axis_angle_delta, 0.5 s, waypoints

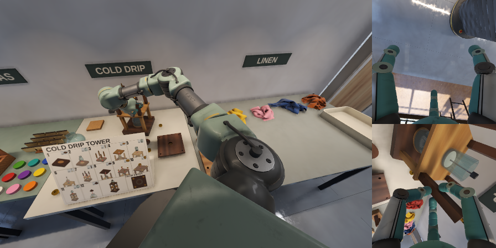R 660 -422 246, 31 -63 -71, 32 -64 70, 22, tips 0 -14 143, 20 8 146, -19 8 145. L 95 539 373, 0 0 -100, 0 -100 0, 142, tips 0 82 147, 71 -41 147, -71 -41 147. Base. Head -57 43. Camera 72 -69 695, 40 -61 -69, -84 -55 0

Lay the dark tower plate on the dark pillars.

right position: -0.5 1.0 1.7; gripper: 3.1; thumb: 0.0 -0.9 0.3; index: 0.0 0.3 0.1; middle: -0.2 0.4 0.2
base: 0.0 0.0 0.0
